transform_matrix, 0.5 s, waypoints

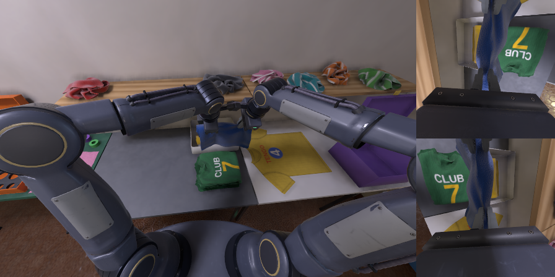R 493 -137 338, 43 15 -89, 89 10 44, 8. L 479 -13 336, 45 -6 -89, -89 -9 -44, 11. Base. Head 0 48. Camera 51 0 737, 67 0 -74, 0 -100 0
right matrix: -0.153 0.892 0.425 0.493 0.984 0.099 0.148 -0.137 0.090 0.441 -0.893 0.338; gripper: 0.008
left matrix: 0.055 -0.892 0.449 0.479 -0.994 -0.092 -0.062 -0.013 0.096 -0.443 -0.892 0.336; gripper: 0.011
base: 0.000 0.000 0.000
head: 0.002 0.837

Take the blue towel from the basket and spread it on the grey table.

right matrix: -0.153 0.893 0.423 0.492 0.984 0.099 0.147 -0.137 0.090 0.439 -0.894 0.368; gripper: 0.005
left matrix: 0.055 -0.893 0.447 0.478 -0.994 -0.092 -0.061 -0.012 0.096 -0.441 -0.892 0.366; gripper: 0.006
head: 0.005 0.836
